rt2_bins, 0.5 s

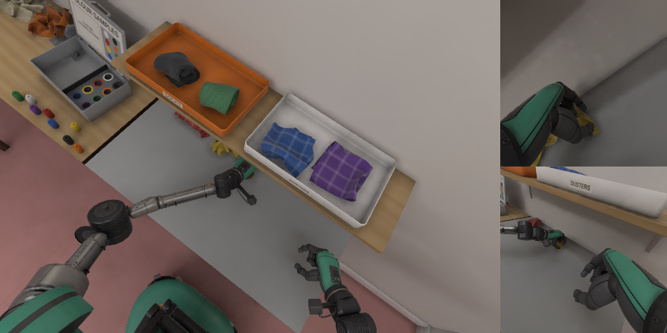R 506 -147 204, -4 48 -88, 93 34 14, 16, tips 15 25 124, 15 68 125, 6 43 74, -10 40 66, -22 39 59. L 724 137 23, 38 -6 -92, -92 3 -38, 16, tips 15 -25 124, 15 -68 125, 7 -43 74, -10 -40 66, -22 -39 60. Base. Camera 322 3 978, 38 15 -91, 58 -81 11

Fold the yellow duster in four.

0 128 128 128 128 128 128 213 128 128 128 128 128 128 128 128 128 128 128 128 128 128 128 77 124 127 132 154 124 202 128 128 128 128 128 128 128 128 128 128 128 128 128 128 128 128 128 128
